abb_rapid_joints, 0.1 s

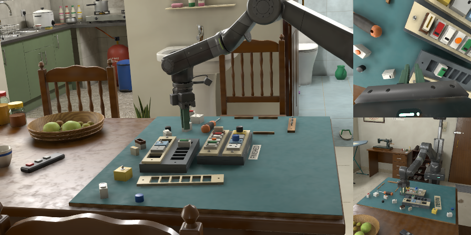R joints 16 72 38 0 70 138, 730 -259 82, 0 1 -100, -44 90 1, 13. Torso joints 479. Base. Camera 413 1401 573, 20 -94 -26, -98 -19 -7
MoveAbsJ [16.0,72.1,38.2,0.3,69.8,137.5], vmax, fine, tool0;
g_MoveTo 13.3;
Set_torso [479.2];
Set_base [0.0,0.0,0.0];

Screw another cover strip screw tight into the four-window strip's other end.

MoveAbsJ [18.7,67.9,47.6,0.3,64.8,116.8], vmax, fine, tool0;
Set_base [-0.1,0.1,0.0];
